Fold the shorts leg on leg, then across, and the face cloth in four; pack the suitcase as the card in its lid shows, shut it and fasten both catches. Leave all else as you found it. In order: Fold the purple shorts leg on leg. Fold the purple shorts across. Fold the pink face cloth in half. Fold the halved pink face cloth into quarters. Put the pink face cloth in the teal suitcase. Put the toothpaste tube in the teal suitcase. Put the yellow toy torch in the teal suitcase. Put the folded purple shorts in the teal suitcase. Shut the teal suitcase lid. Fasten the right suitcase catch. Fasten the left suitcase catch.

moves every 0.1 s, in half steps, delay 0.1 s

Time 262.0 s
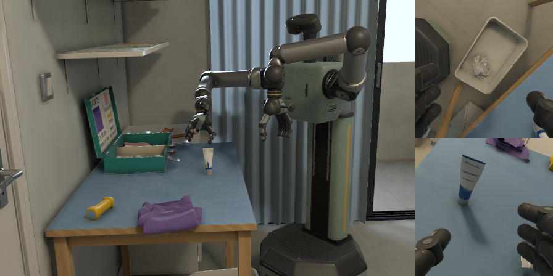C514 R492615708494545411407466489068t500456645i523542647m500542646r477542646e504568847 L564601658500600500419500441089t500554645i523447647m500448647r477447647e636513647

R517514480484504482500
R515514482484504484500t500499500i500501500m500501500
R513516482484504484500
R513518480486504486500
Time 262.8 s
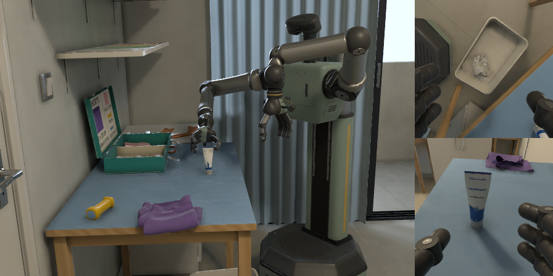C514 R497622699498525403401488499070t500455645i523543647m500543646r477543646e503580841 L564601658500600500419500441089t500554645i523447647m500448647r477447647e636513647

R511516481487500490500
R508518483487500490500t500499500r500501500
R508516483487500490500e499524474
R508514485491500493500
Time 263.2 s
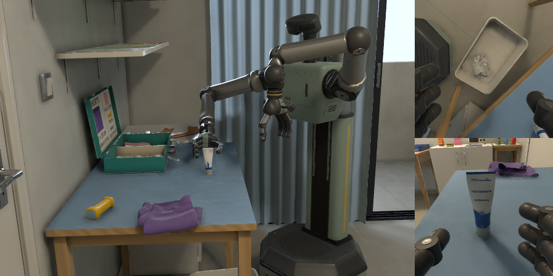C514 R498626694499515401400496500071t500455645i523544647m500544646r477544646e504587837 L564601658500600500419500441089t500554645i523447647m500448647r477447647e636513647

R505506491495500495500
hold
hold
hold
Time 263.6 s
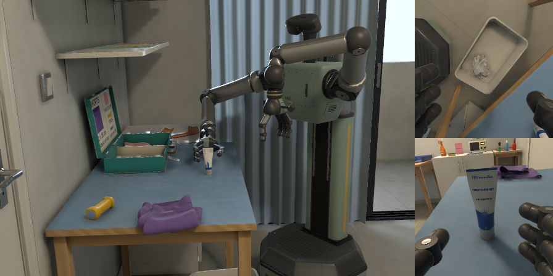C514 R499628692500511401400500500071t500454645i523544647m500544646r477544646e504590834 L564601658500600500419500441089t500554645i523447647m500448647r477447647e636513647

hold
hold
R502500502
hold
R502498502
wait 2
R501500494t500501500i500499500m500499500r500499500
R502500486t500505500i500497500m500497500r500497500
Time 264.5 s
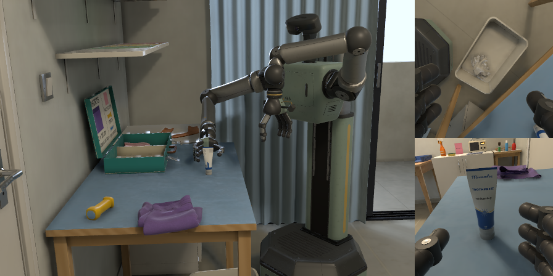C514 R499628692500511401400500500071t500454645i523544647m500544646r477544646e504590834 L564601658500600500419500441089t500554645i523447647m500448647r477447647e636513647

R503502480t500503500
R503502478i500498500r500498500
R501502476t500506499i500496500m500496500r500496500
R499502474t500503500i500497500m500497500r500497500
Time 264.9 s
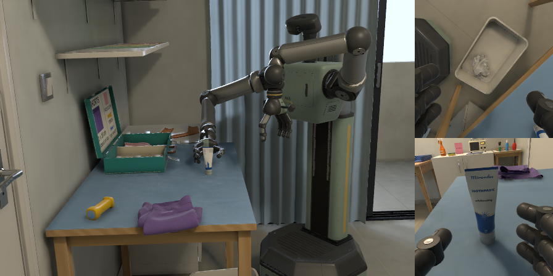C514 R499629688500511401400500500066t500457645i523541647m500541646r477542646e503591830 L564601658500600500419500441089t500554645i523447647m500448647r477447647e636513647

R502504472t500501500i500499500m500499500r500499500
R501504474t500504500i500497500m500497500r500497500
R503504474t500503500
R501504474t500502500i500499500m500499500r500499500
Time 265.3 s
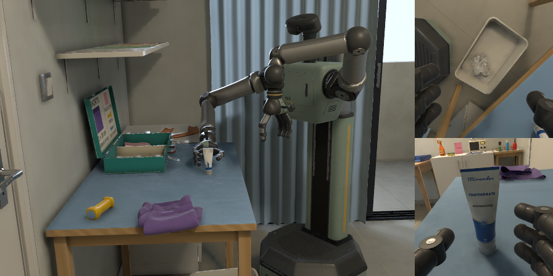C514 R499630682500511401400500500060t500460645i523539647m500539646r477539646e503593825 L564601658500600500419500441089t500554645i523447647m500448647r477447647e636513647

R503502474t500506499i500497500m500497500r500497500
R501502478t500503500i500497500
R502502482t500503500i500495500m500495500r500495500
R500500486i500499500m500499500r500499500
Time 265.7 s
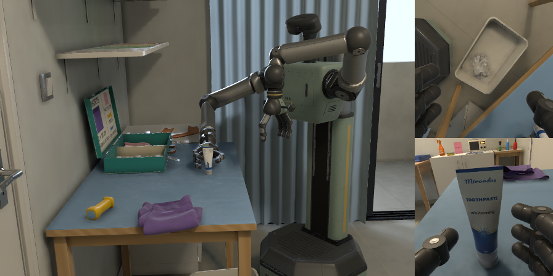C514 R499631677500511401400500500053t500465645i523536647m500536646r477536646e503595819 L564601658500600500419500441089t500554645i523447647m500448647r477447647e636513647

R501498490t500505500i500498500m500498500r500498500
Rt500501500i500498500m500498500r500498500
Rt500503500i500497500
Rt500501500i500499500m500499500r500499500
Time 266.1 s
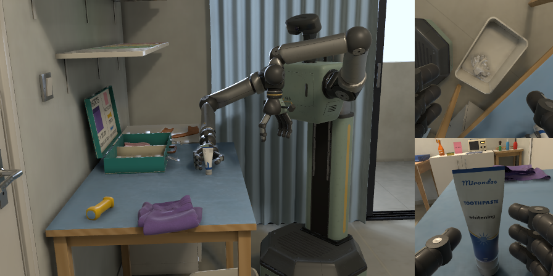C514 R499632674500511401400500500047t500468645i523533647m500533646r477533647e503596817 L564601658500600500419500441089t500554645i523447647m500448647r477447647e636513647

Rt500500501
Rt500503500i500498500m500498500r500498500
Rt500501500m500499500r500499500
Rt500503500i500496500m500496500r500496500
Rt500503500i500498500m500499500r500499500
Rt500508498i500497499m500497499r500497499
Rt500501500i500498500m500498500r500498500
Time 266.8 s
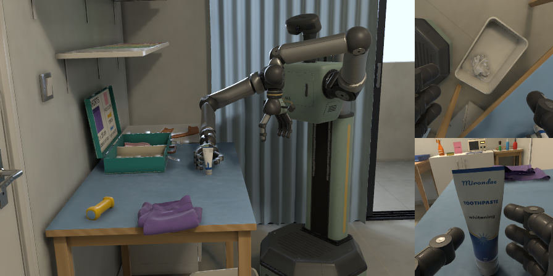C514 R499632674500511401400500500039t500472645i523528647m500529646r477530646e503596817 L564601658500600500419500441089t500554645i523447647m500448647r477447647e636513647

Rt500502500i500498500
Rt500505499i500497500m500497500r500497500
Rt500500501i500498500m500498500r500498500
Rt500501500i500499500m500499500r500499500
Ri500499500m500499500r500499500
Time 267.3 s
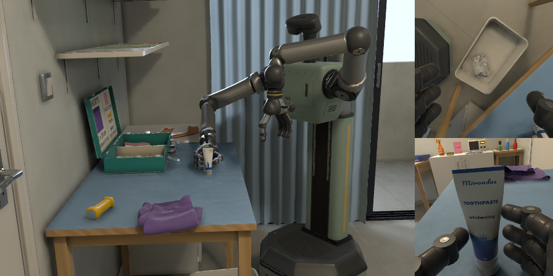C514 R499632674500511401400500500034t500475645i523526646m500526646r477527646e503596817 L564601658500600500419500441089t500554645i523447647m500448647r477447647e636513647

Ri500497500m500496500r500496500
Rt500503499i500499500m500499500r500499500
Rt500500501i500499500
Rt500499500
Rt500503500i500498500m500498500r500498500
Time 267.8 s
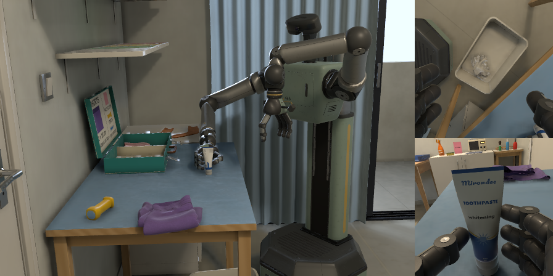C514 R499632674500511401400500500032t500475645i523524647m500525646r477525646e503596817 L564601658500600500419500441089t500554645i523447647m500448647r477447647e636513647

Rt500508497i500495499m500496499r500495499
Rt500511497i500494499m500494499r500494499
Rt500509497
Rt500509497i500493498m500495499r500496499
Rm500494499
hold
Rm500495499
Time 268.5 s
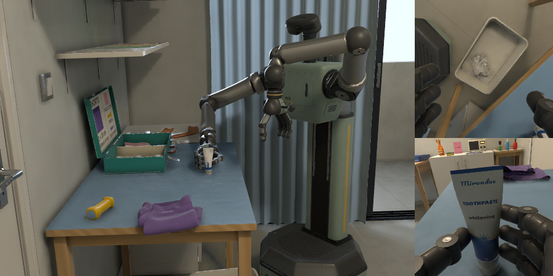C514 R499632674500511401400500500026t500478644i523523646m500522646r477522646e503596817 L564601658500600500419500441089t500554645i523447647m500448647r477447647e636513647

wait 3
R501476504504500501500e492478501
R499454506508500501500e487462508
R497442508510500501500e486456514
R498446512512500500500e486452512
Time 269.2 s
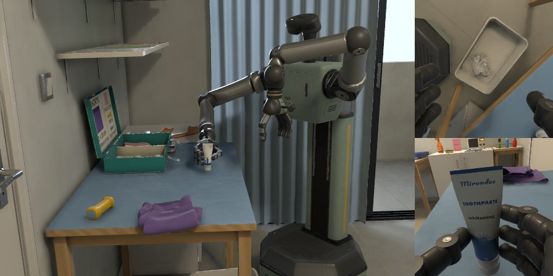C514 R499626675500515401400500500026t500478644i523523646m500522646r477522646e501591819 L564601658500600500419500441089t500554645i523447647m500448647r477447647e636513647

R494452515514500500500e488452515
R493462519518500500500
R490470527520500501500
R483468536522502501500
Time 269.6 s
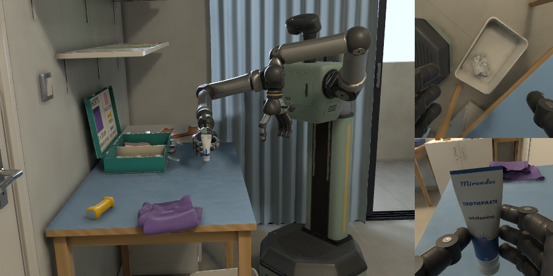C514 R497617679499526403400500501026t500478644i523523646m500522646r477522646e499582822 L564601658500600500419500441089t500554645i523447647m500448647r477447647e636513647

R480472546524502501500e498464528
R474472555526502501500e505494535
R469476562528504502500e510522532
R464476570530504504500e509528521
